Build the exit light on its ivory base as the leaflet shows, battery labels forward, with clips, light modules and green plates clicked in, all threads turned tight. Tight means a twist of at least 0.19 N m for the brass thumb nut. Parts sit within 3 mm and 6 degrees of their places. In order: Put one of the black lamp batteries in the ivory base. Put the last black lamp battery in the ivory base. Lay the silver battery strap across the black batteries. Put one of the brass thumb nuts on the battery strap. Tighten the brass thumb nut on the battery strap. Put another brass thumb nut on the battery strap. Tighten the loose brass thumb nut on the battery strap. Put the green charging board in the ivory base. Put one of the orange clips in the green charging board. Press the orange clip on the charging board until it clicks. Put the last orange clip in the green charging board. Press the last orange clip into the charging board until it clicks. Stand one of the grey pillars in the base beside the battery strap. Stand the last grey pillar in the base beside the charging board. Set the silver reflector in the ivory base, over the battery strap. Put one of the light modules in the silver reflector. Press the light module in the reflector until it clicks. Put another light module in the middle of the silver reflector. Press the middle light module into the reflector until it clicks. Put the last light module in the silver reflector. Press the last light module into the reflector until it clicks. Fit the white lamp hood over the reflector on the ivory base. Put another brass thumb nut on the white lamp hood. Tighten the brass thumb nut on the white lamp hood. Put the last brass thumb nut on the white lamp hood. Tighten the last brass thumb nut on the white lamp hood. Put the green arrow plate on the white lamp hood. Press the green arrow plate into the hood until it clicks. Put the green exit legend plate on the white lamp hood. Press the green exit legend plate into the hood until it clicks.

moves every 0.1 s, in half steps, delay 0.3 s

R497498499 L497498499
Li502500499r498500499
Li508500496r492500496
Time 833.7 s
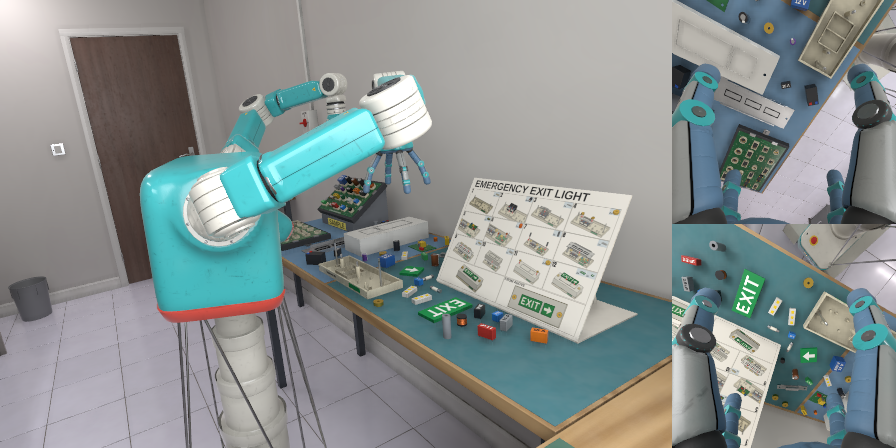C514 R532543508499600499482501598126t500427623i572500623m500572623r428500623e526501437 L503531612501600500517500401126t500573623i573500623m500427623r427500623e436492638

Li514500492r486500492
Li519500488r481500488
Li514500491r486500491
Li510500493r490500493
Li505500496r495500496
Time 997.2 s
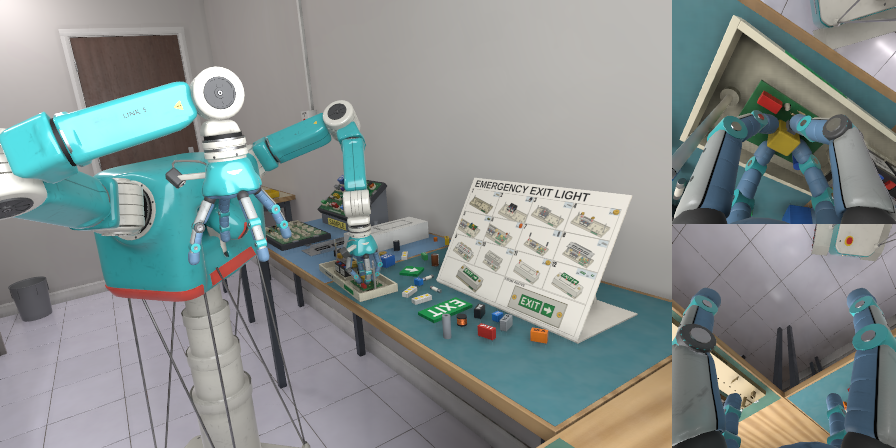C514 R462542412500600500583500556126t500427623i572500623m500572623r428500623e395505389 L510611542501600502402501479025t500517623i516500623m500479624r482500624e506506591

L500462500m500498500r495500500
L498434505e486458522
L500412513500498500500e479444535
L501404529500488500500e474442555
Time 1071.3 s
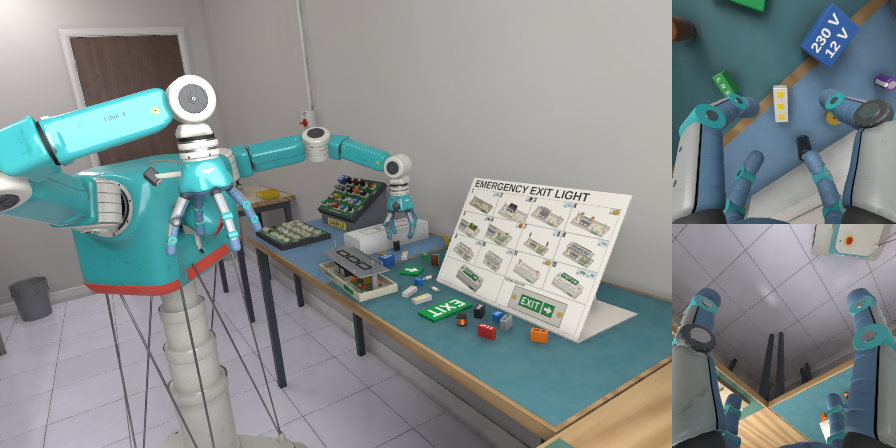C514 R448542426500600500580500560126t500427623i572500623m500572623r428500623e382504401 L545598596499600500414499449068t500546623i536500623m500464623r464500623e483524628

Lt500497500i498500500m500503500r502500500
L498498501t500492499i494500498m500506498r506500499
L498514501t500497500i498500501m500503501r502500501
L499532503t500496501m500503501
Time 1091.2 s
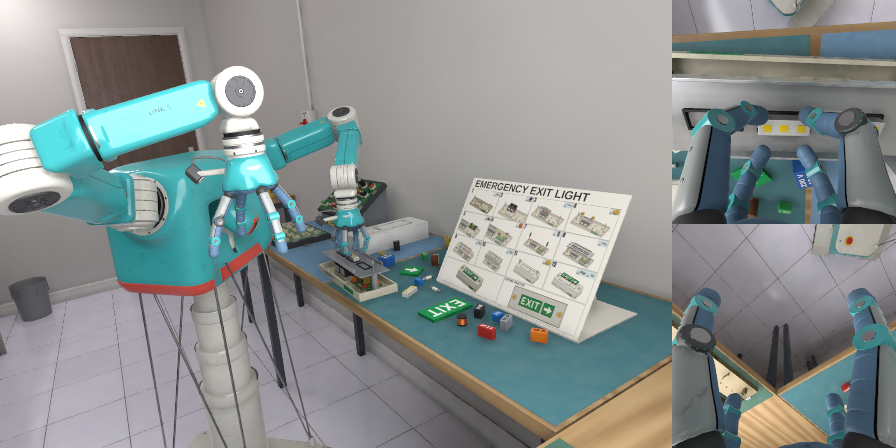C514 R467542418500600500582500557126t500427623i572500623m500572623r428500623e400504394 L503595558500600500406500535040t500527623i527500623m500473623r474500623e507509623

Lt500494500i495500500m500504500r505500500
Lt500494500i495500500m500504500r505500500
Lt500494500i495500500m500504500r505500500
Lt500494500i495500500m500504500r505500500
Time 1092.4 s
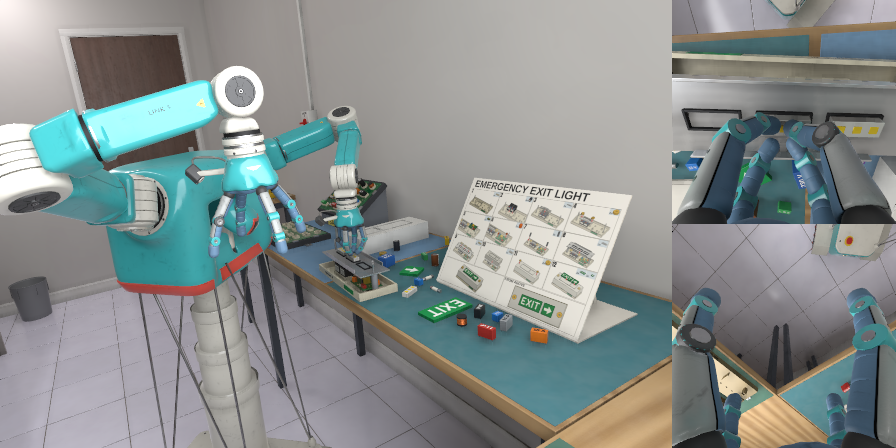C514 R467542418500600500582500557126t500427623i572500623m500572623r428500623e400504394 L503595558500600500406500535009t500508624i513500624m500486623r489500624e507509623

L498512501m500506500
L498512501m500506499
L498518501t500491495i488500493m500510494r513500493
L498520501t500482488i475500482m500522484r526500482
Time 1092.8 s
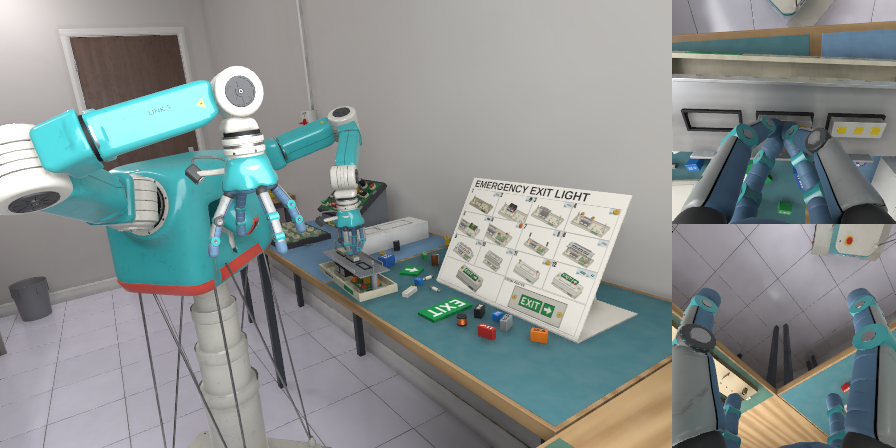C514 R467541418500600500582500557126t500427623i572500623m500572623r428500623e400504394 L503596558500600500406500535001t500506625i508500625m500491624r492500625e507509623

Lt500472477i462500464m500534467r539500464
Lt500468471i458500455m500538459r542500455
L498518501
L498522501i460500457m500536461r541500456
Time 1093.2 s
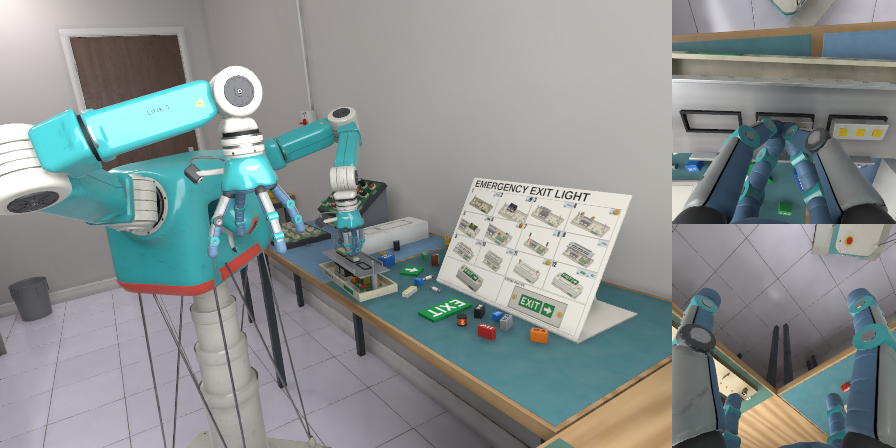C514 R467541418500600500582500557126t500427623i572500623m500572623r428500623e400504394 L503597558501600500406501535000t500504624i507500624m500494623r493500624e508510622

Lt500470472
hold
hold
L500490500t500474477i464500464m500532468r537500463
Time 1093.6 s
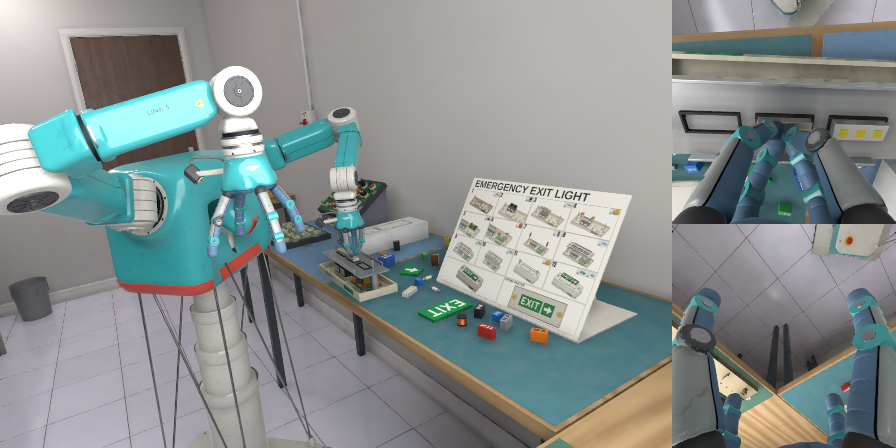C514 R467541418500600500582500557126t500427623i572500623m500572623r428500623e400504394 L503597558501600500406501535000t500503623i506500623m500495622r494500623e508510622

L502482499500500500500t500493491i484500485m500512488r517500485
L507472492t500519499i515500498m500482500r486500498
L513466485499498498500t500528500i527500500m500471502r473500500
L535470463499492498500t500527502i526500502
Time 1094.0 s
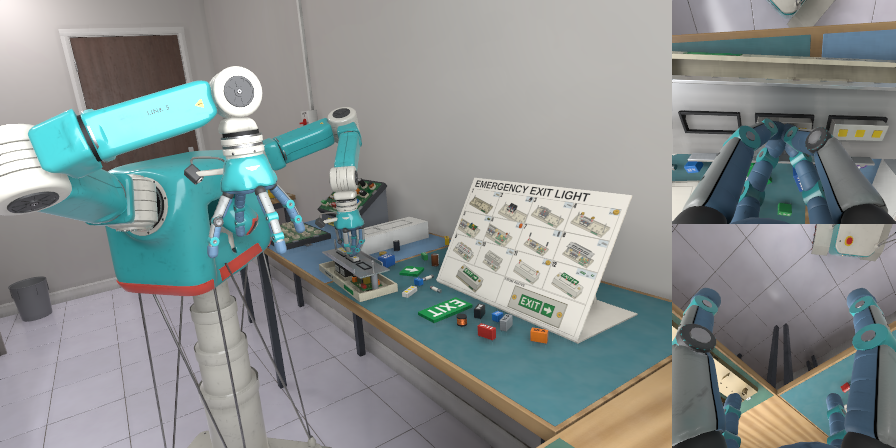C514 R467542418500600500582500557126t500427623i572500623m500572623r428500623e400505394 L503596558500600500406500535000t500504623i506500623m500495622r494500623e507509623

L555480440500482500500t500515501r482500502
L568490424501472502500
L574500419500464500500e516516419
L576510418500460500500e513524413
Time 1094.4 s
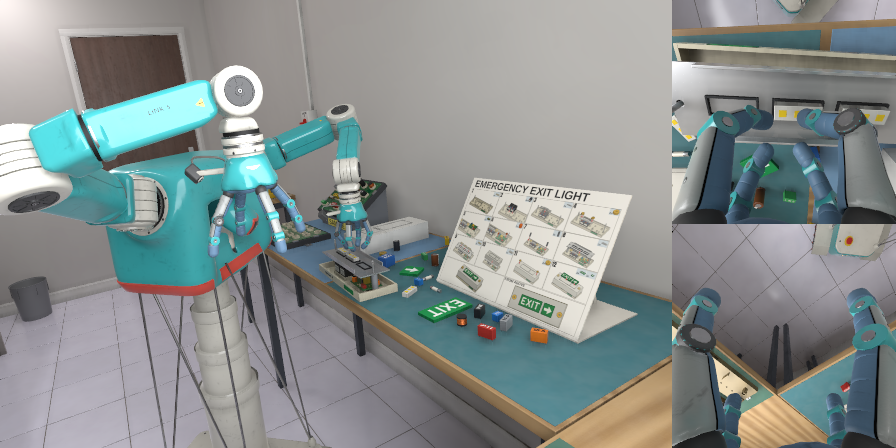C514 R467541418500600500582500557126t500427623i572500623m500572623r428500623e400504394 L507591554502600500405501532041t500528623i526500623m500473623r474500623e507507620

L574516419498462501500e510534411
L567526427497470499500
L559532438499478498500
L537534462499488498500
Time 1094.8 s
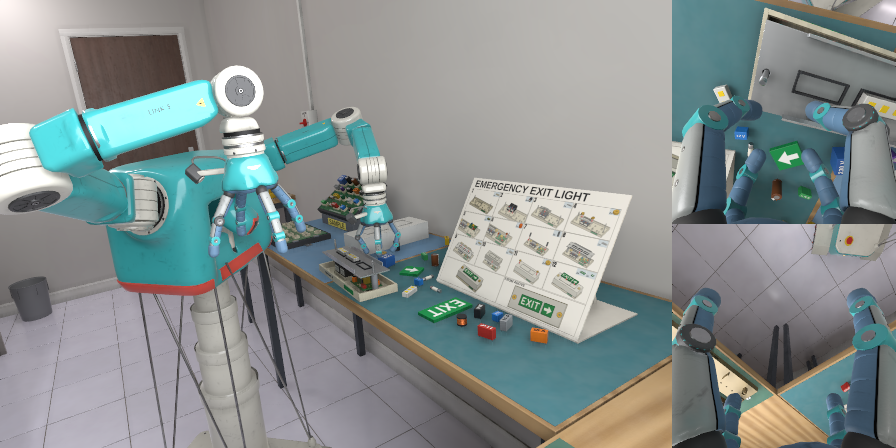C514 R467542418500600500582500557126t500427623i572500623m500572623r428500623e400504394 L525591535499600501400499504054t500534623i534500623m500466623r467500623e511513599

L517530480
L506516495
hold
hold
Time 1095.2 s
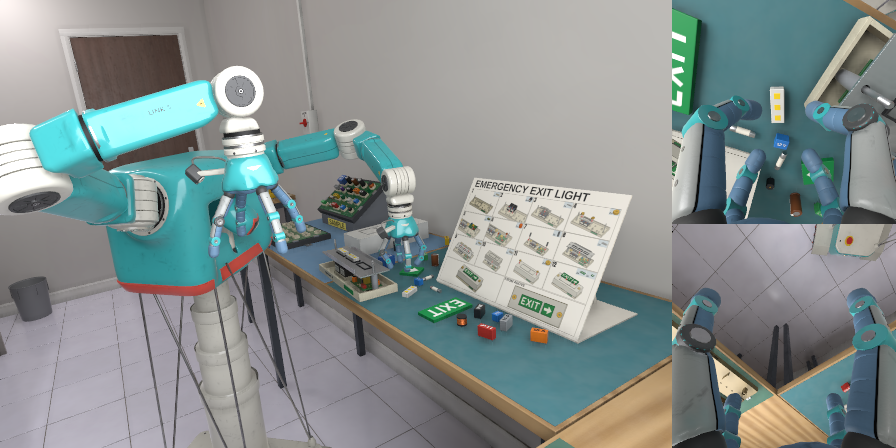C514 R467542417500600500582500557126t500427623i572500623m500572623r428500623e400504394 L535598524499600500401499490054t500534623i534500623m500466623r467500623e512520588

hold
L501514502t500496500i496500500m500504500r504500500
L501534502t500495500i495500500m500505500r505500500
L498552501t500495500i495500500m500505500r505500500
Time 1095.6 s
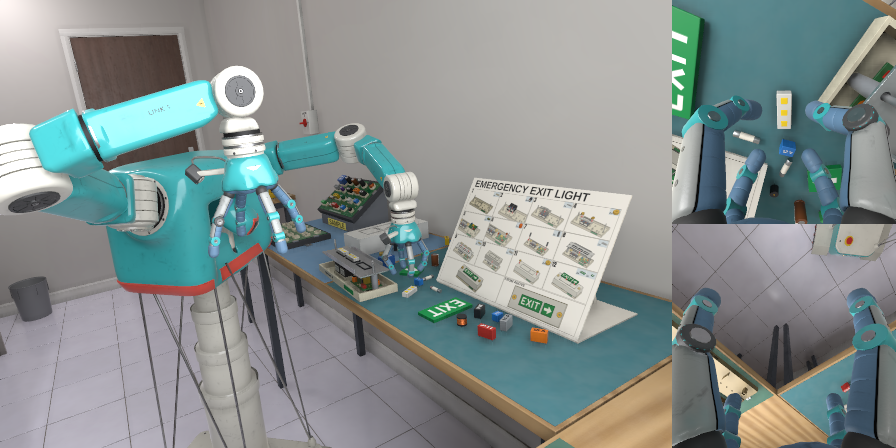C514 R467542417500600500582500557126t500427623i572500623m500572623r428500623e400504394 L536600523500600500401500490054t500534623i534500623m500466623r467500623e512522587

L498556501t500495500i495500500m500505500r505500500
L498546501t500495500i495500500m500505500r505500500
L499528503t500495500i495500500m500505500r505500500
L498512501t500495500i495500500m500505500r505500500
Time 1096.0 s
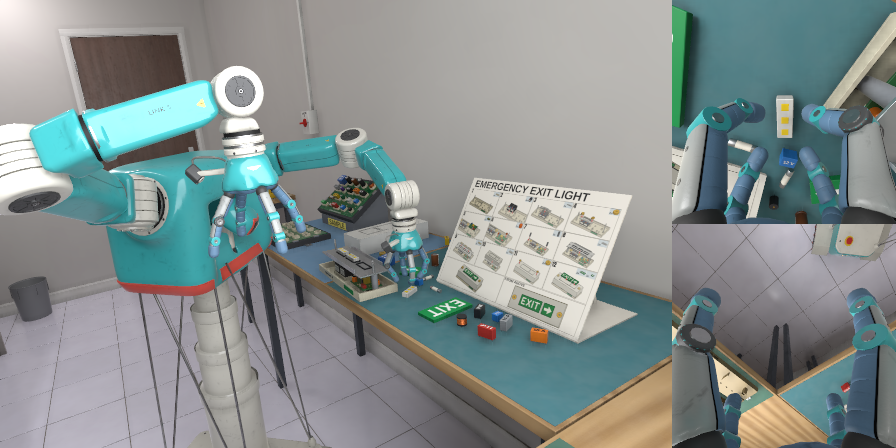C514 R467542417500600500582500557126t500427623i572500623m500572623r428500623e400504394 L537607523500600500401500490045t500529623i530500623m500470623r471500623e512526586

Lt500495500i495500500m500505500r505500500
Lt500495500i495500500m500505500r505500500
Lt500495500i495500500m500505500r506500500
Lt500501500i500500499m500503500r506500500
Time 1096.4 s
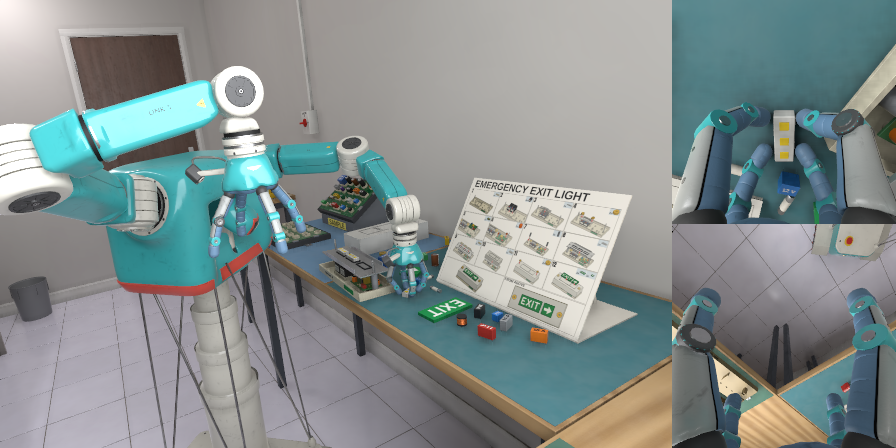C514 R467542418500600500582500557126t500427623i572500623m500572623r428500623e400504394 L537615523500600500401500490034t500523623i524500623m500476623r476500623e512531585

Lt500497498i494500497m500506497r506500497
Lt500492496i488500495m500511494r511500494
Lt500489495i484500493m500515492r514500492
L498494501i486500494r514500493
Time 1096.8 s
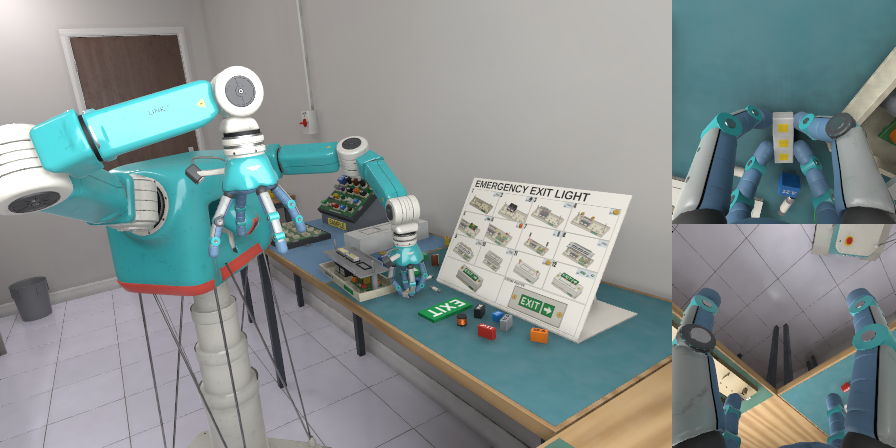C514 R467542418500600500582500557126t500427623i572500623m500572623r428500623e400504394 L537615523500600500401500490027t500520624i522500624m500479624r480500624e512531585

L498478501500494500500m500514494
L498454501500484500500
L493424504500470500500
L485402510500454500500
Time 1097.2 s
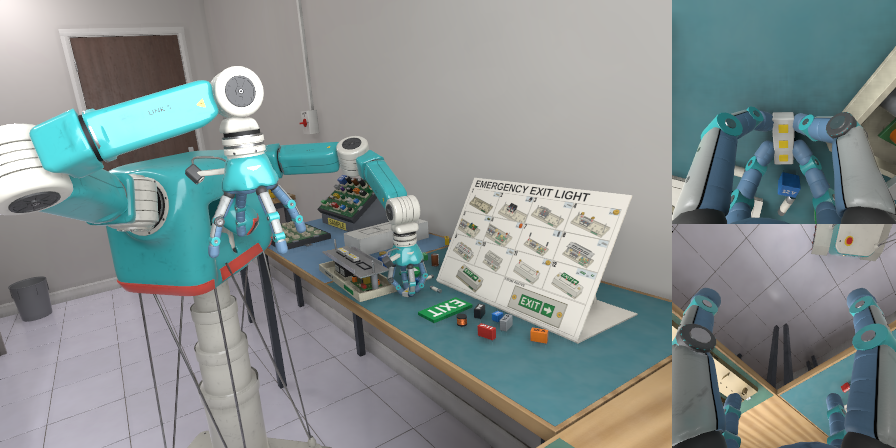C514 R467542417500600500582500557126t500427623i572500623m500572623r428500623e400504394 L537615523500600500401500490024t500518622i519500622m500481622r482500623e512531585

L469392522500438500500e494412534
L450396534502428499500e488406548
L425428552502422499500e486420558
L408470563500424500500
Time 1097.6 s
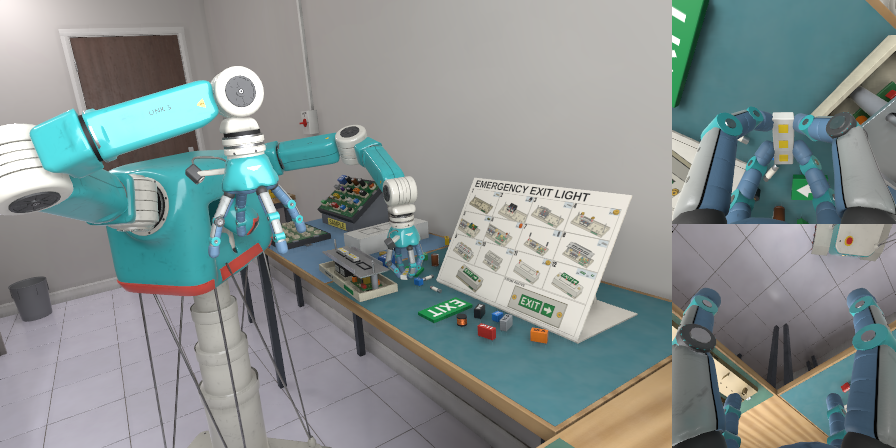C514 R467542417500600500582500557126t500427623i572500623m500572623r428500623e400504394 L535600524500600500405500468024t500518622i520500622m500481622r482500623e512521588

L414512560500434500500
L430542548501446502500
L458550527501464502500
L482542513500480500500
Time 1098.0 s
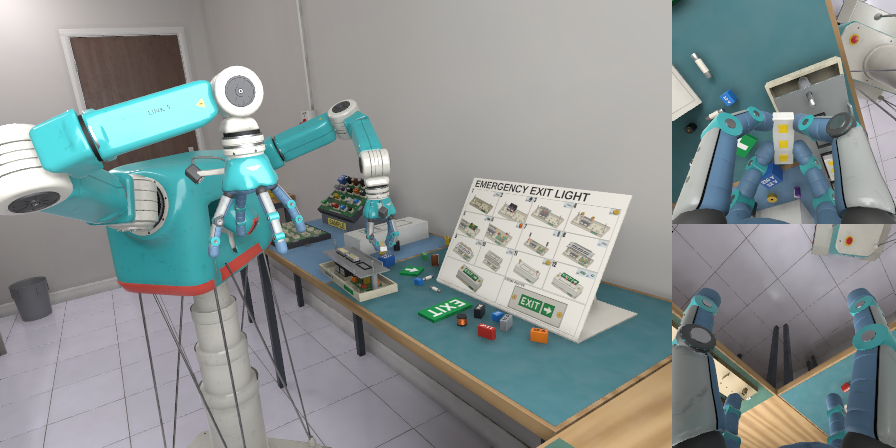C514 R467541418500600500582500557126t500427623i572500623m500572623r428500623e400504394 L520585534501600500436500423024t500518622i519500622m500481622r482500623e509504601

L495524503500492500500
hold
hold
hold
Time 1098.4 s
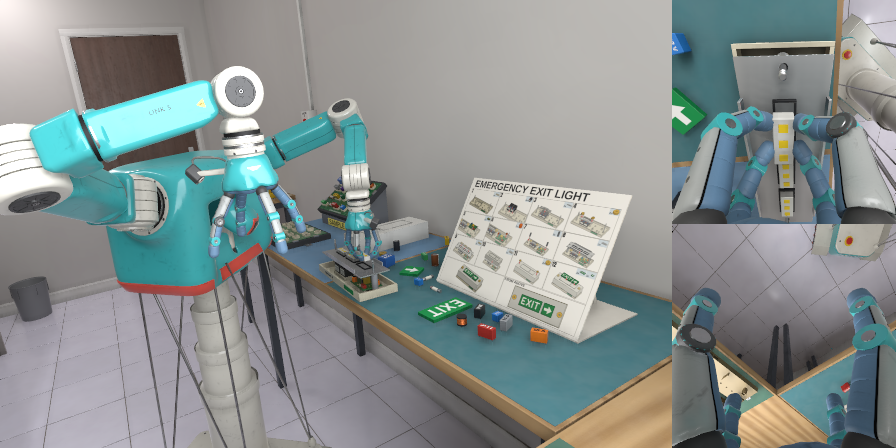C514 R467542418500600500582500557126t500427623i572500623m500572623r428500623e401504394 L510595541500600500461500408024t500518622i519500622m500481622r482500623e509504604

L498498501
L497504499
L499508498498500501500
L500508500
L499506503
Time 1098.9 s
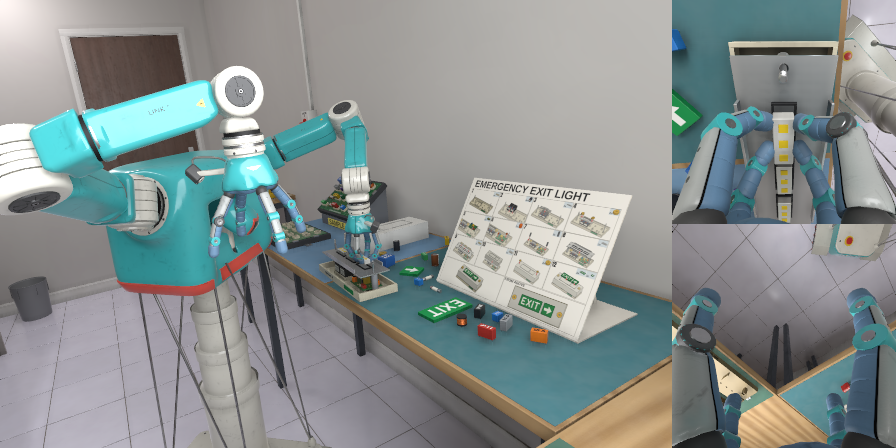C514 R467542418500600500582500557126t500427623i572500623m500572623r428500623e400504394 L510596541500600500461500408024t500518622i519500622m500481622r482500623e509505603

L498506501
L497504499
hold
hold
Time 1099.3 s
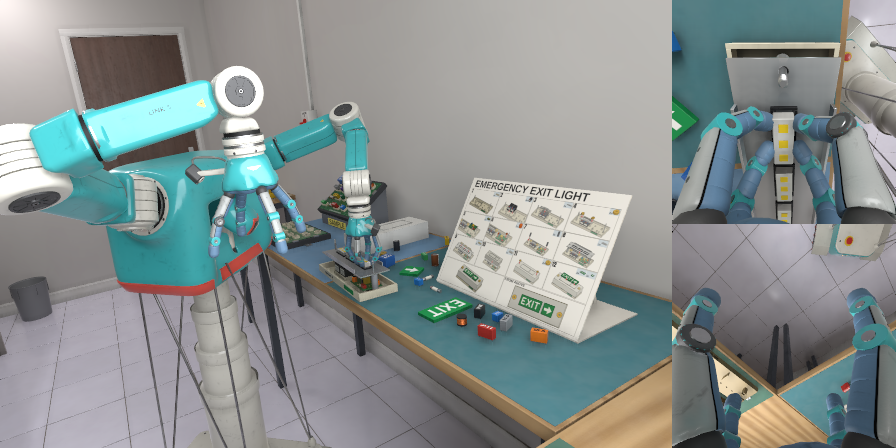C514 R467542418500600500582500557126t500427623i572500623m500572623r428500623e400504394 L510598541500600499462499408024t500518622i519500622m500481622r482500623e510507603

Lt500495498i493500497m500507497r507500497
Lt500501500i499500500m500501500r501500500
Lt500502500i501500500m500499500r499500500
Lt500503500i503500500m500497500r497500500
Lt500503500i504500500m500496500r496500500
Lt500505500i505500500m500495500r494500500
L498490501i506500500m500494500r494500500
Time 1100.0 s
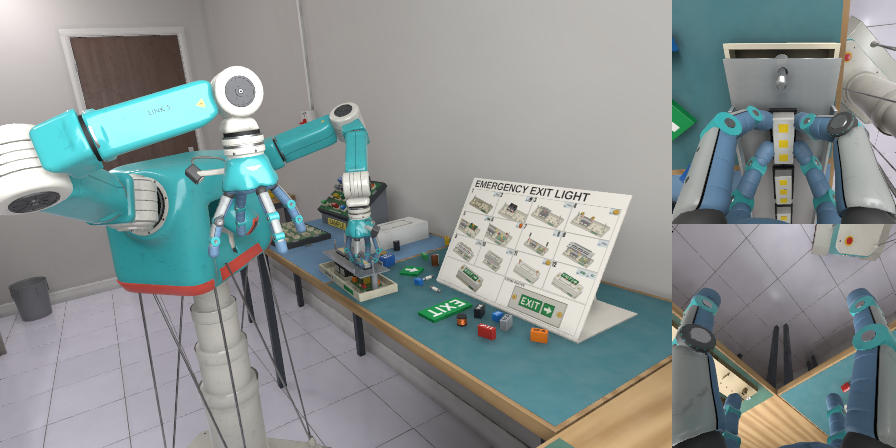C514 R467542418500600500582500557126t500427623i572500623m500572623r428500623e400504394 L510599541500600499461499408027t500520623i521500623m500479623r480500623e510507603

L499480503502500499500i506500500r496500500
L498476505i502500500m500498500
L495482509i499500501m500500501
hold
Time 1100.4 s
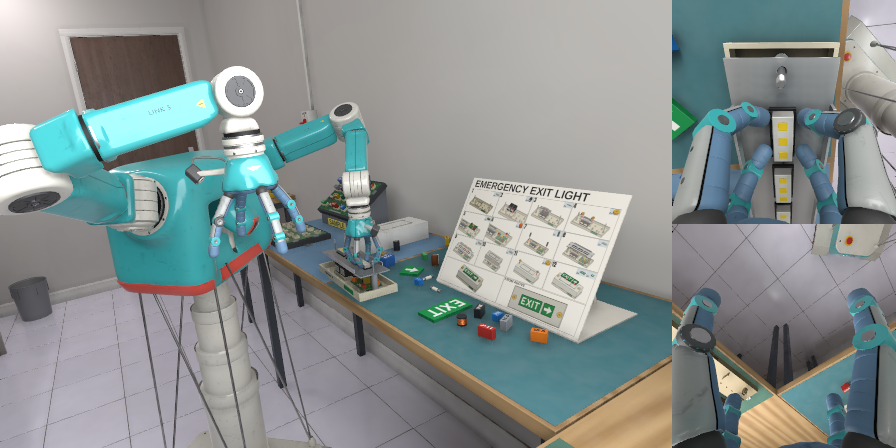C514 R467542418500600500582500557126t500427623i572500623m500572623r428500623e400504394 L510598541500600500461499408037t500525623i526500622m500474623r475500623e510507603

Lt500501500
Lm500501500
hold
Lt500497501i495500500m500505500r504500501
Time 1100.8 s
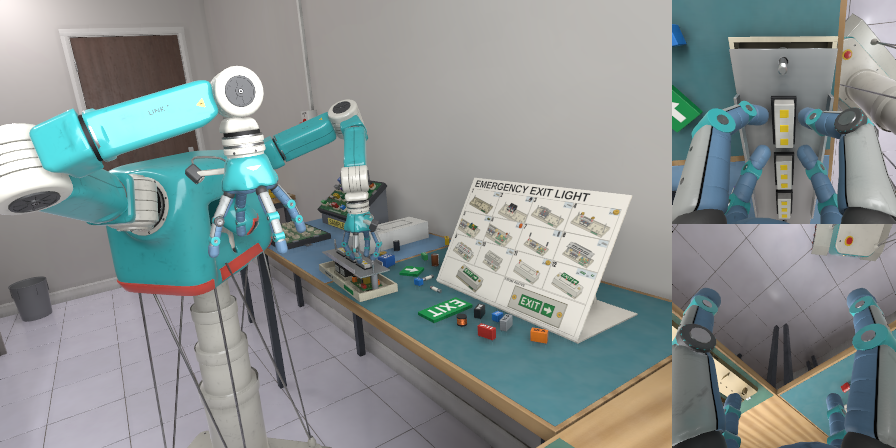C514 R467542417500600500582500557126t500427623i572500623m500572623r428500623e400504394 L510595542500600500461500408039t500526623i526500623m500473623r473500623e509505605

Lt500496501i494500500m500506500
Lt500495500i494500500m500506500r505500500
Lt500494500i494500500m500506500r506500500
Lt500494500i494500500m500506500r506500500
Lt500495500i494500500m500506500r506500500
Lt500494500i494500500m500506500r506500500
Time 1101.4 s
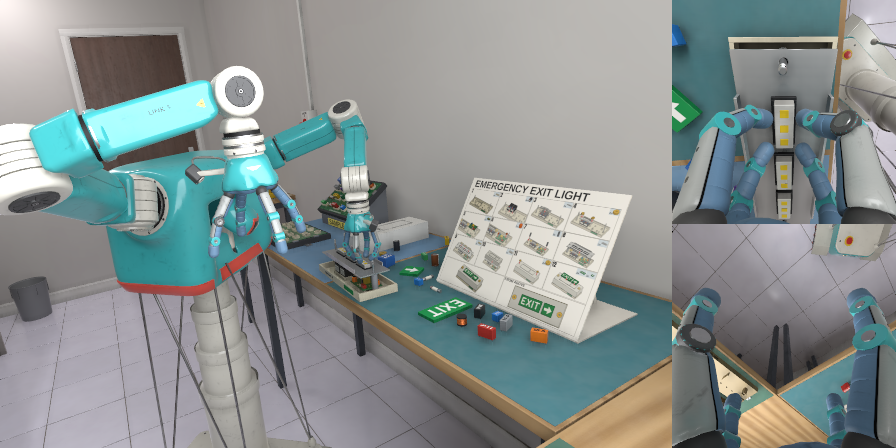C514 R467542417500600500582500557126t500427623i572500623m500572623r428500623e400504394 L510595542500600500461500408031t500522623i521500624m500478624r477500624e509505605

Lt500494500i494500500m500506500r507500500
Lt500494499i494500499m500506499r507500499
Lt500494499i493500499m500507499r507500499
Lt500495500i494500500m500506500r506500500
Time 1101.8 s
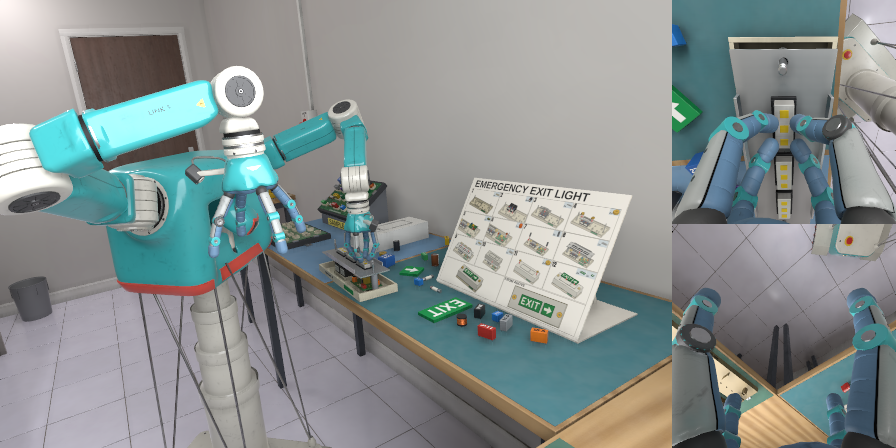C514 R467542418500600500582500557126t500427623i572500623m500572623r428500623e400504394 L510595542500600500461500408017t500515623i515500624m500485624r484500624e509505605

Lt500496500i495500500m500505500r505500500
L498500501t500495500i494500499m500506499r506500499
L498504501t500498499i496500498m500504498r504500498
L498510501t500495498i491500496m500508496r508500496
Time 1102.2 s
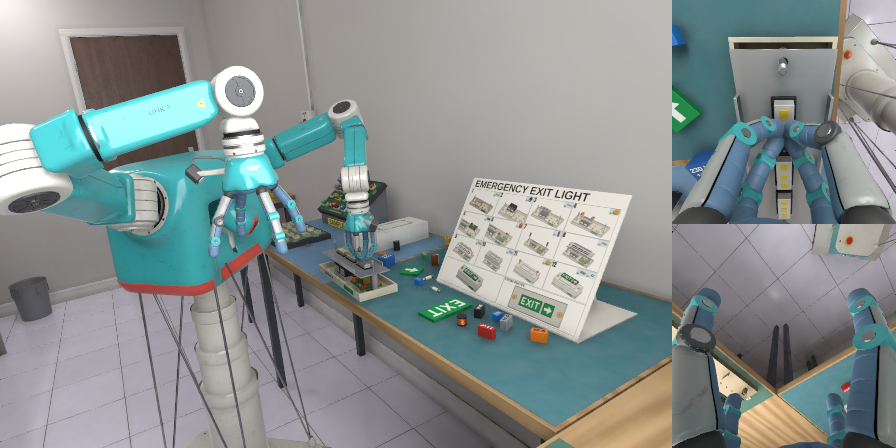C514 R467542418500600500582500557126t500427623i572500623m500572623r428500623e400504394 L510595542500600500461500408004t500508623i508500624m500491624r491500624e509505605

L500512500t500495497m500509496r509500496
L498514501
L498520501i492500496
L499524503m500508496
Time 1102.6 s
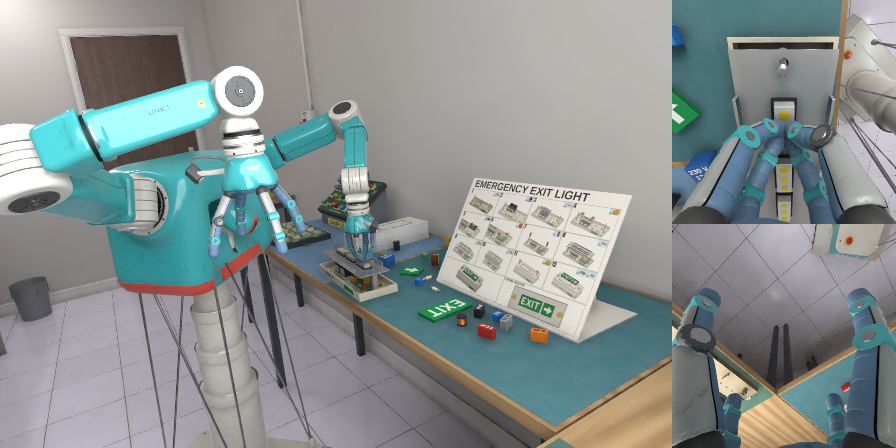C514 R467541418500600500582500557126t500427623i572500623m500572623r428500623e400504394 L510596542500600500462500408001t500507624i507500624m500493624r492500624e509505604

L497526504
Lr508500496
hold
L497526504m500507496
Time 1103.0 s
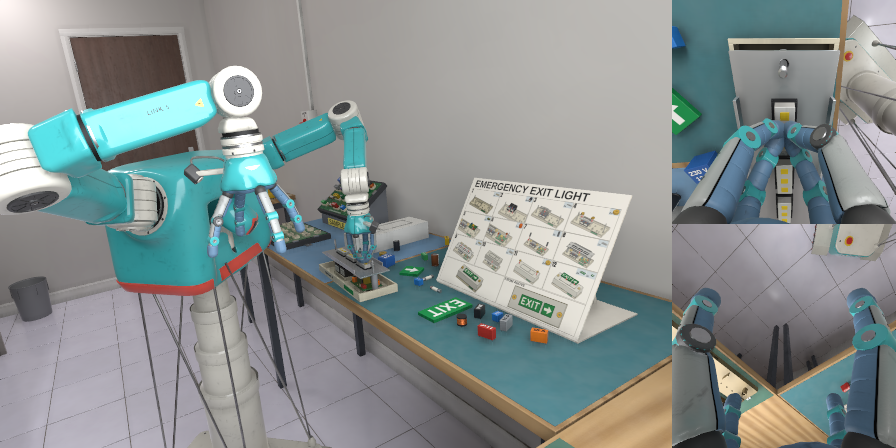C514 R467541418500600500582500557126t500427623i572500623m500572623r428500623e400504394 L510597542501600500462500408000t500507624i507500624m500493624r493500624e510506604

Li493500496
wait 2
L500490500500500500500t500484489i475500483m500524483r525500483
L500482500t500474479i463500466m500536466r537500466
L500474500t500470474i460500457m500540457r540500457
L496472502i460500457m500540457
L498480501m500539458
